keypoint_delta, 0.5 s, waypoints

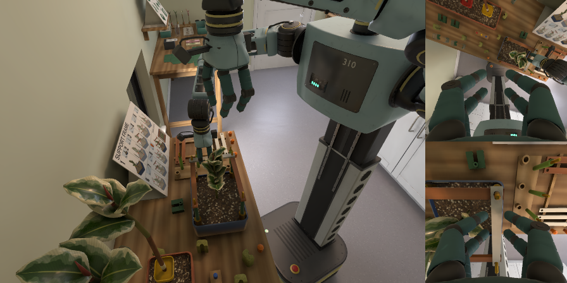R -66 626 641, 0 100 0, -13 0 99, 25, tips 18 -21 131, 19 21 131, -19 21 131, -19 -21 131. L 14 239 399, 0 100 0, -45 0 89, 30, tips 19 23 131, 19 -23 131, -19 -23 131, -19 23 131. Base. Camera 834, -4 65 76, 100 6 0

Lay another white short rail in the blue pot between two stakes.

R489473563517500501482500500t500500500i500501500m500500500r500499500 L500500500502500495498500503t500500499i500500500m500500500r500500500 B500500500
